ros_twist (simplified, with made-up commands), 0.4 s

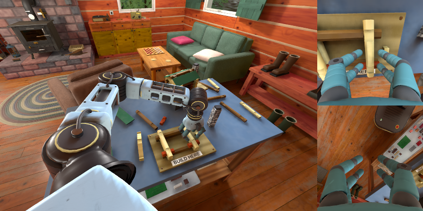R 397 -174 190, 1 -1 -100, -34 94 -1, 32, tips 19 -24 131, 19 24 131, -19 24 131, -19 -24 131. L 454 241 63, 6 -2 -100, 92 -38 6, 33, tips 19 24 131, 19 -25 131, -19 -24 131, -19 24 131. Base. Head 50 42. Camera 107 64 572, 48 57 -67, 77 -64 0

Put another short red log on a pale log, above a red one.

right_twist: {linear: {x: 0.000, y: 0.000, z: 0.000}, angular: {x: 0.00, y: 0.00, z: 0.00}}
right_gripper: {position: 0.032}
right_thumb: {thumb_x: 0.000, thumb_y: 0.000, thumb_z: 0.000}
right_index: {index_x: 0.000, index_y: 0.000, index_z: 0.000}
right_middle: {middle_x: 0.000, middle_y: 0.000, middle_z: 0.000}
right_ring: {ring_x: 0.000, ring_y: 0.000, ring_z: 0.000}
left_twist: {linear: {x: -0.009, y: 0.111, z: 0.069}, angular: {x: 0.04, y: 0.05, z: -0.48}}
left_gripper: {position: 0.032}
left_thumb: {thumb_x: 0.000, thumb_y: 0.000, thumb_z: 0.000}
left_index: {index_x: 0.000, index_y: 0.000, index_z: 0.000}
left_middle: {middle_x: 0.000, middle_y: 0.000, middle_z: 0.000}
left_ring: {ring_x: 0.000, ring_y: 0.000, ring_z: 0.000}
cmd_vel: {linear: {x: 0.000, y: 0.000}, angular: {z: 0.000}}
head: {pan: 0.00, tilt: 0.00}
